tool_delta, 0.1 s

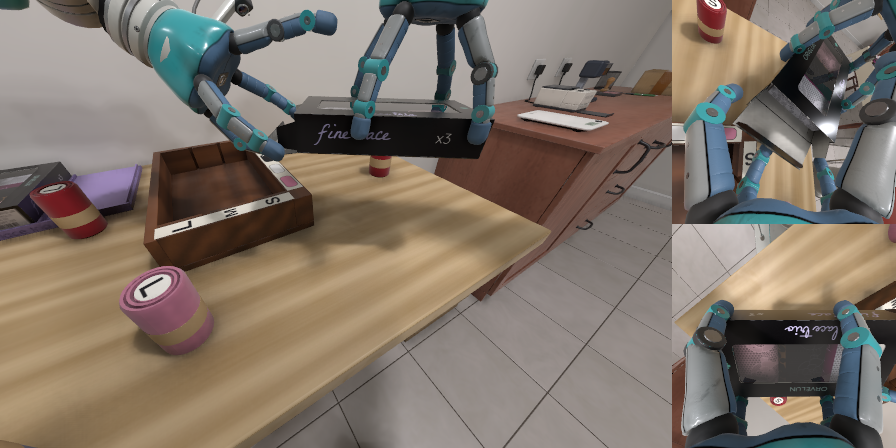R 75 57 257, -3 100 -2, -68 -1 73, 126, tips 0 -72 122, 72 0 123, 0 73 122, -73 0 122. L -54 71 262, 80 60 -3, 60 -80 -3, 106, tips 0 98 105, 63 0 123, 0 -22 123, -63 0 123. Base. Camera 216, 0 62 79, 100 0 0

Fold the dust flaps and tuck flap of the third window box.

R500500500500500500491t498515504i481502505m494475506r518502505 L500507495499500500499t500500500i500500500m500500500r499500500
